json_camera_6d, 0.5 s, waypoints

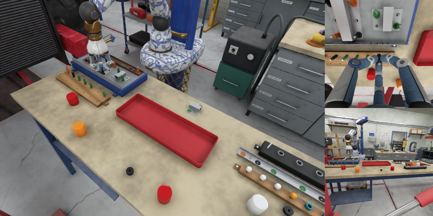R -291 -193 894, -5 69 72, 39 67 -63, 6, tips 0 -10 146, 11 6 146, -10 5 146. Base. Camera 611, 5 -70 -71
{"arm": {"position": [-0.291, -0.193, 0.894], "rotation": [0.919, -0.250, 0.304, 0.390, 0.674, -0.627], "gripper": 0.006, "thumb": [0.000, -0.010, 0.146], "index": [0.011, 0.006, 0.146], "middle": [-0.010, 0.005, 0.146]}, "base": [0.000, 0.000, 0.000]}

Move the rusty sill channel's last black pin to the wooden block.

{"arm": {"position": [-0.325, -0.126, 0.908], "rotation": [0.919, -0.243, 0.310, 0.390, 0.670, -0.631], "gripper": 0.000, "thumb": [0.000, 0.004, 0.138], "index": [-0.008, -0.005, 0.134], "middle": [0.008, -0.004, 0.134]}, "base": [0.000, 0.000, 0.000]}
